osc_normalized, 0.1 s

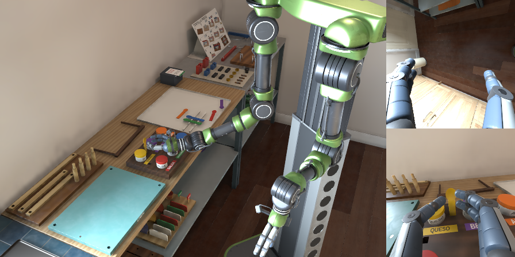R 496 -464 117, 58 -80 -15, -81 -59 1, 17, tips 0 -18 146, 12 16 146, -12 17 147. L 386 358 166, 50 24 -83, -69 -46 -55, 126, tips 0 75 145, 12 -74 147, -12 -74 147. Base. Camera 1020 1104 1305, -36 -75 -56, -90 43 0

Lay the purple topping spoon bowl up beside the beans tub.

[-0.001, -0.001, 0.012, 0.000, 0.000, 0.000, 0.72, 0.000, 0.000, 0.000, 0.000, 0.000, 0.000, 0.000, 0.000, 0.000, 0.000, 0.000, 0.000, 0.000, 0.000, 0.000, -1.00, 0.000, 0.000, 0.000, 0.000, 0.000, 0.000, 0.000, 0.000, 0.000, 0.000, 0.000, 0.000]
